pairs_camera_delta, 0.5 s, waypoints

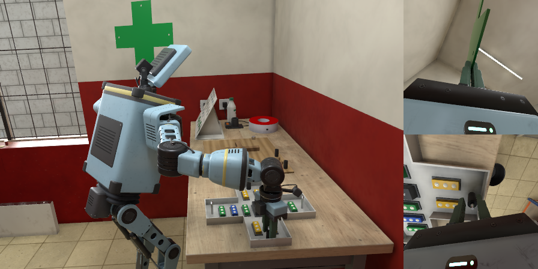R 215 308 930, 4 95 31, 36 28 -89, 26. L -319 -417 1788, -2 -97 -25, -32 24 -92, 4. Base. Camera 635, -5 -95 -32

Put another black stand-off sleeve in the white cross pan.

R: position x=+0 y=-24 z=-6 rotation rx=+0.0 ry=+0.0 rz=-0.1 grip=+1 | L: position x=+0 y=-1 z=-1 rotation rx=+0.2 ry=-0.1 rz=+0.1 grip=-4 | base forward=+0 left=+0 turn_left=+0.0
